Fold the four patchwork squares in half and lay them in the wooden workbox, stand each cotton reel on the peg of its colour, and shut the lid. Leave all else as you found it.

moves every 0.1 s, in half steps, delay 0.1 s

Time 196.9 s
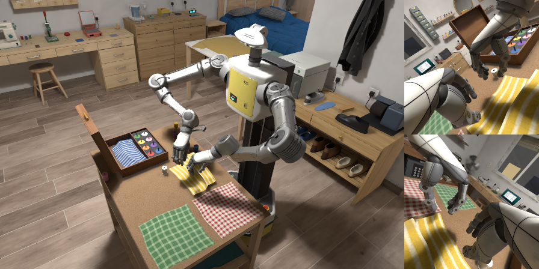C536 R478736515498598479459480411026t515529634i524572636m507571635r489572631e437676619 L496735497481598505597518514026t515470634i525428635m506429636r488428631e578645439

R511520462494478508500e506506473 L498516482492512502500
R510520468496482507500 L500516486493508503500
R507516478497486505500 L501512491495506504500
R507510486497490505500 L502508494496504502500
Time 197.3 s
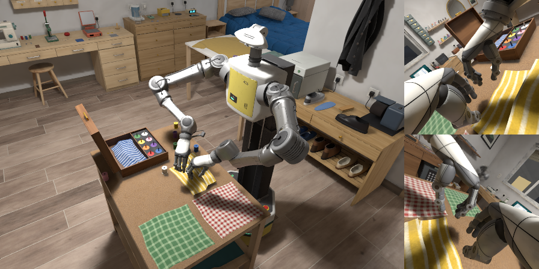C536 R480740505496597476477476406026t515529634i524572636m507571635r489572631e438677613 L496738492480598501598520504026t515470634i525428635m506429636r488428631e580645438

hold
hold
hold
hold
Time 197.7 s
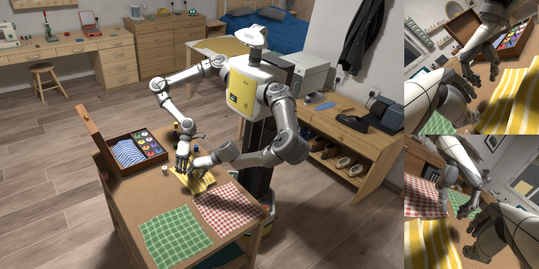C536 R480741504495597475481475405026t515529634i524572636m507571635r489572631e439678612 L496739491479598500598521503026t515470634i525428635m506429636r488428631e581647438

hold
R499498504 L498500503
hold
L499498504
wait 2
